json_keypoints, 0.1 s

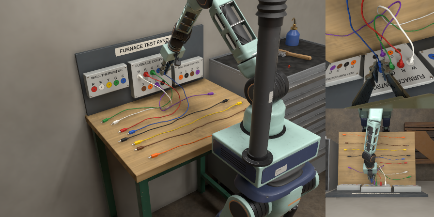R 699 -9 166, 57 1 -82, -2 100 1, 11. Base. Camera -622 742 785, 77 -42 -48, -51 -86 -6
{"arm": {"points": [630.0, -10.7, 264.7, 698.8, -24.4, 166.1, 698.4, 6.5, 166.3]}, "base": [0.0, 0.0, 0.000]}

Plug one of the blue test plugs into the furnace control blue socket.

{"arm": {"points": [639.1, -10.8, 265.7, 708.2, -19.2, 167.5, 707.9, 1.0, 167.6]}, "base": [-0.1, 0.0, 0.000]}
